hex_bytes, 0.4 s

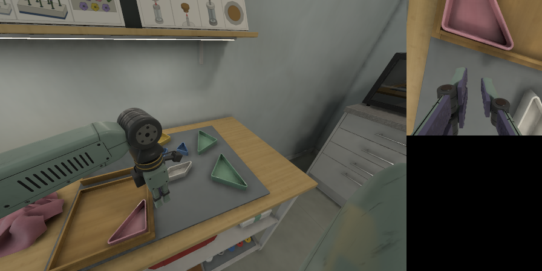R -132 390 238, -1 100 0, -62 0 79, 17. Base. Camera 472, 0 56 83, 100 0 0

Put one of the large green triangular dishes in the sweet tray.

2F571B8018177F8DDDDBB800800800
